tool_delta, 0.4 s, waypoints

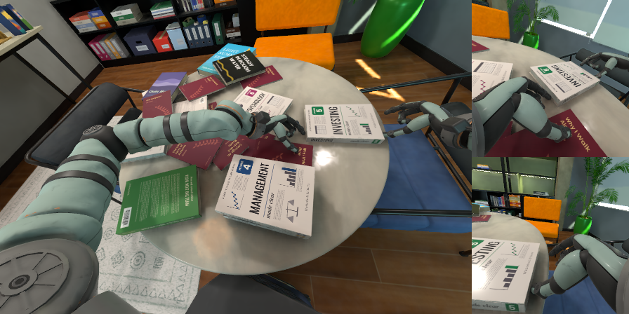R 335 366 302, -54 74 40, 46 -14 88, 40, tips 12 4 104, 13 76 106, 5 37 63. L 111 368 276, 69 56 -45, -46 -14 -88, 40, tips 13 -3 104, 12 -75 105, 5 -37 62. Base. Head 24 36. Camera 1133, -13 83 54, 99 16 0

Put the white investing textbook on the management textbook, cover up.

R513500498500500500501t502498500m500500500 L514500500500500500501t501500500i502498500m500500500 B500500500 E500500
